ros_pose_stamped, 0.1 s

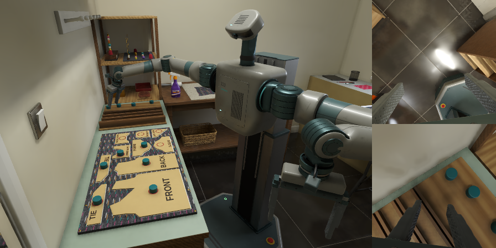R 440 -902 84, 18 -37 -91, -89 -45 1, 54. L 334 511 173, 0 0 -100, 57 -82 0, 128. Base. Camera 811 724 679, -47 -77 -44, -85 53 -1
right_pose: {position: {x: 0.4403, y: -0.9017, z: 0.0844}, orientation: {x: 0.835, y: -0.509, z: 0.175, w: 0.115}}
right_gripper: {position: 0.0538}
left_pose: {position: {x: 0.3337, y: 0.5108, z: 0.1735}, orientation: {x: 0.954, y: 0.299, z: 0.001, w: 0.000}}
left_gripper: {position: 0.1280}
base: {forward: 0.0000, left: 0.0000, turn_left: 0.000}

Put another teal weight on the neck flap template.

right_pose: {position: {x: 0.4427, y: -0.9739, z: 0.0792}, orientation: {x: 0.815, y: -0.514, z: 0.226, w: 0.146}}
left_pose: {position: {x: 0.3337, y: 0.5107, z: 0.1735}, orientation: {x: 0.954, y: 0.299, z: 0.001, w: 0.001}}
